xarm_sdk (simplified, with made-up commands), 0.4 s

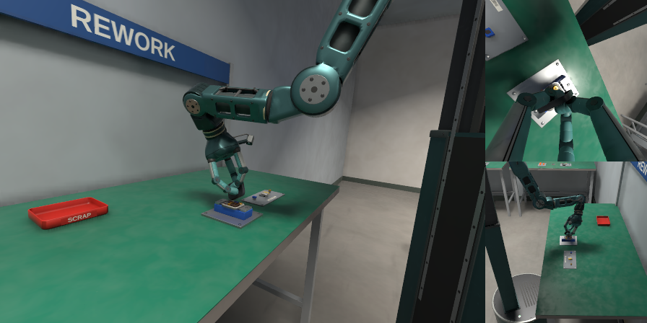R 360 -104 872, -45 20 -87, -4 97 25, 3, tips 0 -11 149, -9 -5 134, -6 4 147. Base. Camera 271 466 1036, 14 -98 -15, -99 -15 7
arm.set_servo_cartesian([359.7, -104.3, 872.4, 164.1, -25.3, -170.4])
arm.set_gripper_position(18)
arm.move_thumb(0.0, -11.5, 149.0)
arm.move_index(-9.2, -5.3, 134.2)
arm.move_middle(-6.5, 3.7, 146.7)
base.move(0.0, 0.0, 0.0)

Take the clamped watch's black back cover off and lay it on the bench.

arm.set_servo_cartesian([359.4, -104.2, 876.1, 164.1, -25.3, -170.4])
arm.set_gripper_position(37)
arm.move_thumb(0.0, -12.7, 150.7)
arm.move_index(10.5, 6.1, 150.3)
arm.move_middle(-10.1, 5.9, 149.4)
base.move(0.1, 0.0, 0.0)
